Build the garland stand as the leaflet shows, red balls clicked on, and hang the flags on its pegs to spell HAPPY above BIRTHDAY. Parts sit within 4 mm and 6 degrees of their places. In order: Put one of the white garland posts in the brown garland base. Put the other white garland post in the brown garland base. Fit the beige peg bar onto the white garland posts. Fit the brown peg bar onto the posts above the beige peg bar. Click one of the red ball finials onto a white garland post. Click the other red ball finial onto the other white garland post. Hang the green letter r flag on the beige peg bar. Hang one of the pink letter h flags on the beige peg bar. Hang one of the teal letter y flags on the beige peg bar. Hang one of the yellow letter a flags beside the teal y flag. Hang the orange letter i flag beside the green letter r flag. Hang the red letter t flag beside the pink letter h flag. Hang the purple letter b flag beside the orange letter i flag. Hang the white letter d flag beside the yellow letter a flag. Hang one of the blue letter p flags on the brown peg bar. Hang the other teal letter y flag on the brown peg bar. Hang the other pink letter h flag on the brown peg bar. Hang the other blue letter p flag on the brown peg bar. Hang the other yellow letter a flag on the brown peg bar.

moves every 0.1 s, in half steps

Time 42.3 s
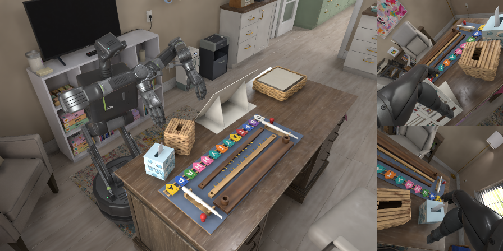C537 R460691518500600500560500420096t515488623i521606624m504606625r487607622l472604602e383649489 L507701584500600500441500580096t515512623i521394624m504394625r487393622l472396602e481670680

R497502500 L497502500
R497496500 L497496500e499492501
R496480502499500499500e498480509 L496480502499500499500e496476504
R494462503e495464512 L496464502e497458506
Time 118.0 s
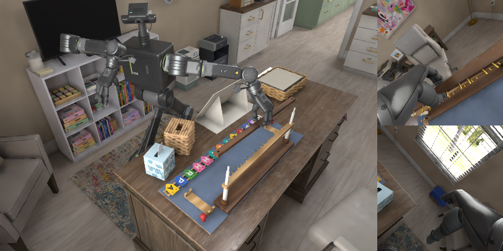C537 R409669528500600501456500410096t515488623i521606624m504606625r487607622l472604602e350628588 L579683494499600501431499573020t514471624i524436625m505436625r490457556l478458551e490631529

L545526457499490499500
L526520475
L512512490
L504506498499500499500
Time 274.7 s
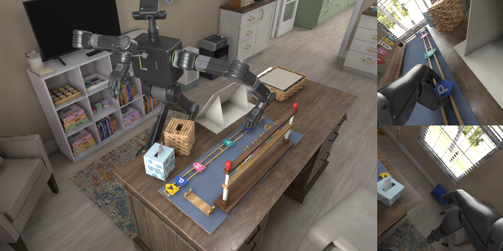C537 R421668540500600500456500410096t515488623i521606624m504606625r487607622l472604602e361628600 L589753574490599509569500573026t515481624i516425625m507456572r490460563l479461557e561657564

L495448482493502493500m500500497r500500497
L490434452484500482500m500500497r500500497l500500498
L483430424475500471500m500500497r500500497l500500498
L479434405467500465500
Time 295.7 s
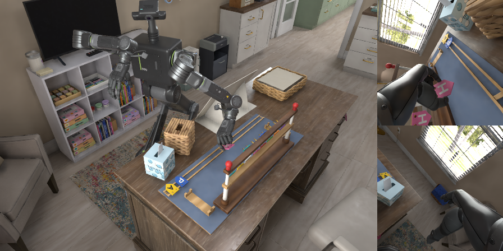C537 R421669540500600501456500410096t515488623i521606624m504606625r487607622l472604602e361628600 L547728504527593474569500572026t515482624i515426625m507456564r491459558l479460552e491641537

L606450538467500465500
L606452538467500465500
L606452538467500465500r500499499l500499499
L609454538467500465500
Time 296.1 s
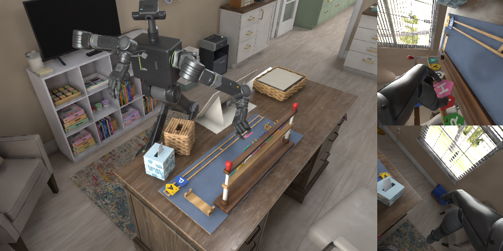C537 R420669540500600501456500410096t515488623i521606624m504606625r487607622l472604602e361628600 L574716512550571452569500572027t515482624i515426625m507455562r490458557l478458551e503641537

L605456537469500466500
L601456536469500469500
L583464531473500473500
L566472523479500478500e565486524
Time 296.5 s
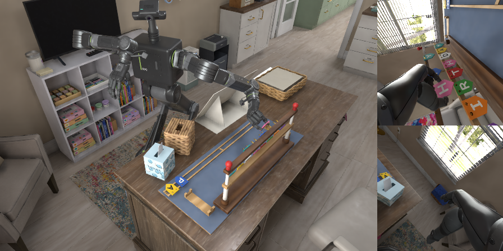C537 R421668540500600501456500410096t515488623i521606624m504606625r487607622l472604602e361628600 L594706517563548439569500572027t515482624i515426625m507455562r490458556l478458550e520643539

L547480516484500482500e553482525
L534484513488500486500e538480521
L519492509e520486513
Le506492505
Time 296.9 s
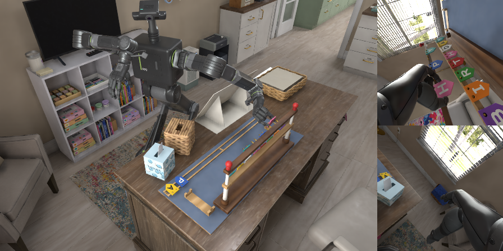C537 R421668540500600501456500410096t515488623i521606624m504606625r487607622l472604602e361628600 L601703519566539436570500572027t515482624i515426625m507455562r490458556l478458550e529640543

hold
hold
hold
hold
L497502500
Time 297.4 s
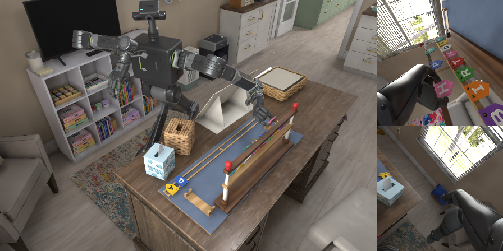C537 R420668540500600501456500410096t515488623i521606624m504606625r487607622l472604602e361628600 L600703519566539436569500572027t515482624i515426625m507455562r490458556l478458550e529640543

hold
hold
L499500501
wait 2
L500500500501500501500
L500498497502498504500
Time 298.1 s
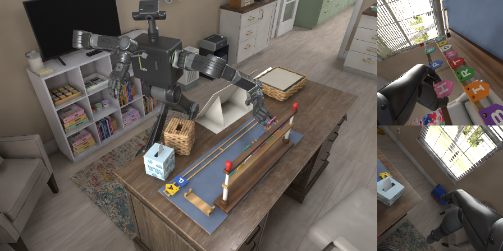C537 R420668540500600501456500410096t515488623i521606624m504606625r487607622l472604602e361628600 L600703519566539436569500572027t515482624i515426625m507455562r490458556l478458550e529640543

L500500497
L503502497
L504502498
L504502498
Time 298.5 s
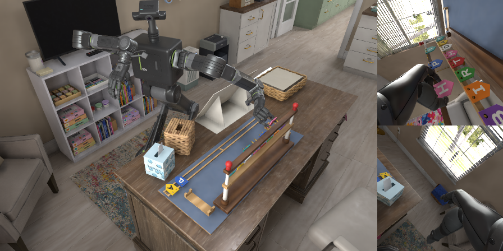C537 R420668540500600501456500410096t515488623i521606624m504606625r487607622l472604602e361628600 L601703518566541437569501573027t515482624i515426625m507455562r490458556l478458550e529640543

L503502497
L503502497
L503502497
L501502499
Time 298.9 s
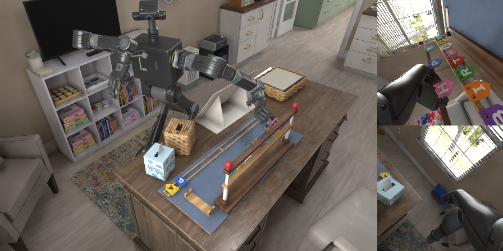C537 R420668540500600501456500410096t515488623i521606624m504606625r487607622l472604602e361628600 L602703517566541437569501573027t515482624i515426625m507455562r490458556l478458550e529640544

hold
L500500500
hold
hold
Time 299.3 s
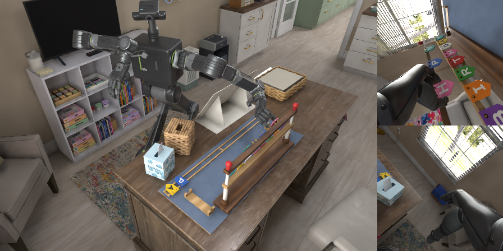C537 R420668540500600501456500410096t515488623i521606624m504606625r487607622l472604602e361628600 L602704517566541437569501573027t515482624i515426625m507455562r490458556l478458550e529640544

L501502499
L507502495501502499500
L508502494
L508504494
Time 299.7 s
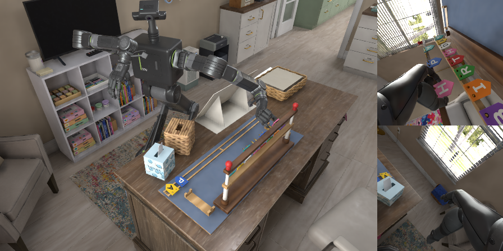C537 R420668540500600501456500410096t515488623i521606624m504606625r487607622l472604602e361628600 L604704516566541437569500572027t515482624i515426625m507455562r490458556l478458550e530641544

L507504493
L505504494
hold
hold
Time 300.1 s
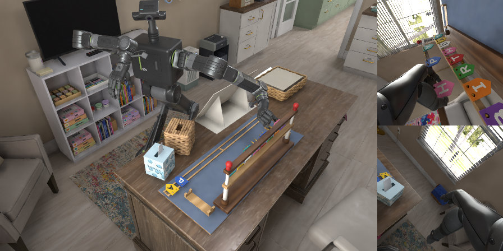C537 R420668540500600501456500410096t515488623i521606624m504606625r487607622l472604602e361628600 L605704514566541437569500572027t514482624i515426625m507455562r490458556l478458550e531641544

hold
hold
Lr500499500
Lt501494499i501505499
Lt500501500i500499500r500501500
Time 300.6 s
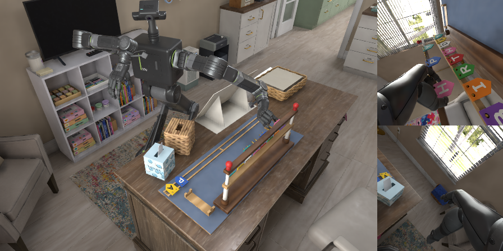C537 R420668540500600501456500410096t515488623i521606624m504606625r487607622l472604602e361628600 L605704514566541437569500572027t515482624i515425625m507455562r490457556l478458550e531641544

Lr500501500
Lt500502500i500499500
Lt500502500i500498500
hold
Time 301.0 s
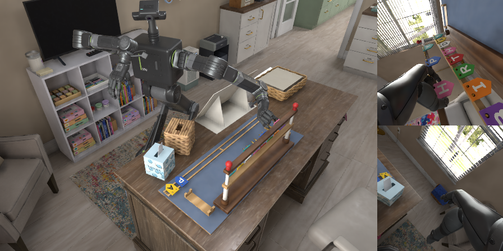C537 R421668540500600501456500410096t515488623i521606624m504606625r487607622l472604602e361628600 L605704514566541437569500572031t514485624i515423625m507455562r490458556l478458550e531641544

L488500510m500500501l500500501
L474498522i500499500m500501505r500502503l500501503
L448504520505500507500m500501506r500501506
L420514505512500514500t501500500m500500506l501502505
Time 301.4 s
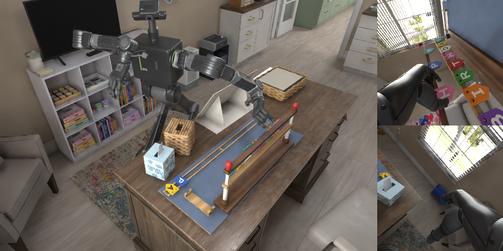C537 R421668540500600501456500410096t515488623i521606624m504606625r487607622l472604602e361628600 L600705517565543437569500572031t514485624i515422625m507456567r490460559l478459553e528640543

L400524481518500519500m500500506r500500503l500501503
L394534462522500523500m500500505r500500502l501502503
L392540452525500526500m500501504r500500502l501501503
L393540451527500527500r500500502
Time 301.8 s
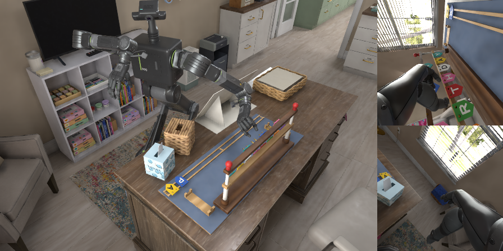C537 R420669540500600501456500410096t515488623i521606624m504606625r487607622l472604602e361628600 L575713509555564447569500572031t515485624i515422625m507457574r490460564l479461558e510636540

L392540449527500527500r500500502
L392538449525500529500r500500502l500500501
L393538451524500527500l500500501
L393540451525500526500
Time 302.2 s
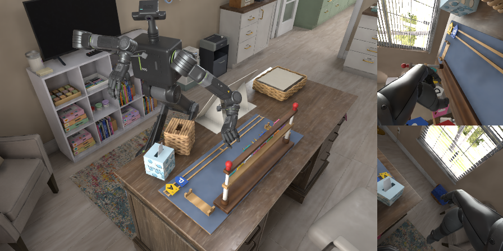C537 R420669540500600501456500410096t515488623i521606624m504606625r487607622l472604602e361628600 L552722499541582461569500572031t515485624i515422625m507457574r490460566l479461559e494634539

L393540451527500527500
L395540449525500529500
L393540448524500527500
L395540449524500527500
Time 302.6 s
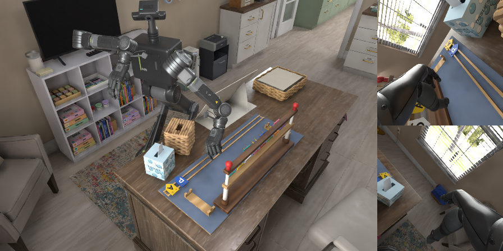C537 R420669540500600501456500410096t515488623i521606624m504606625r487607622l472604602e361628600 L529731488524595478569500572031t515485624i515422625m507457574r490460566l479461559e485636540

L393540451524500527500
L395542449524500527500
L395542449525500526500
L400540452525500526500
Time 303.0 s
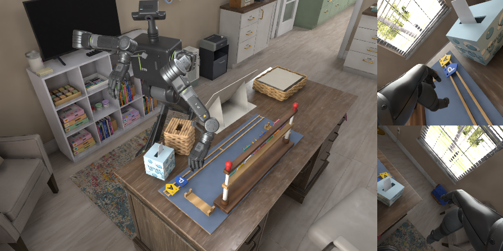C537 R420669540500600501456500410096t515488623i521606624m504606625r487607622l472604602e361628600 L506740478505600496569499572031t515485624i515422625m507457574r490460566l479461559e482643538

L414534461519500523500
L432526470515500519500
L448520477511500515500
L458516480509498511500
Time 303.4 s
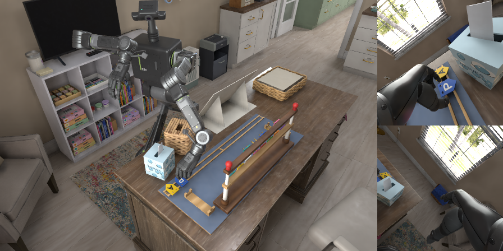C537 R420669540500600501456500410096t515488623i521606624m504606625r487607622l472604602e361628600 L493745472493600507570500572031t515485624i515422625m507457574r490460566l479461559e482653535

L471512487505498507500
L486506495502500504500
hold
hold
hold
